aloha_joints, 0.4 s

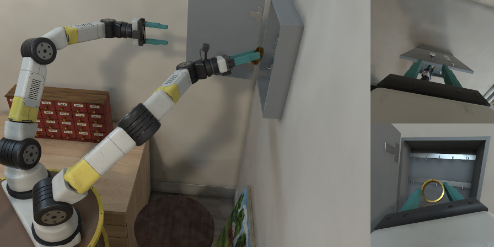R joints 20 43 53 69 30 -64 81, 892 -256 1432, 81 -52 27, -59 -74 33, 69. L joints 29 29 21 68 75 61 -8, 789 163 1394, 62 -79 0, 0 0 100, 60. Camera -103 -1005 1999, 53 60 -59, 77 -64 3
[0.511, 0.505, 0.365, 1.187, 1.305, 1.066, -0.138, 0.55, 0.353, 0.750, 0.920, 1.203, 0.519, -1.110, 1.422, 0.63]

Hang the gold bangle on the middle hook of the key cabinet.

[0.511, 0.506, 0.365, 1.187, 1.305, 1.066, -0.138, 0.55, 0.352, 0.757, 0.918, 1.181, 0.517, -1.092, 1.416, 0.54]
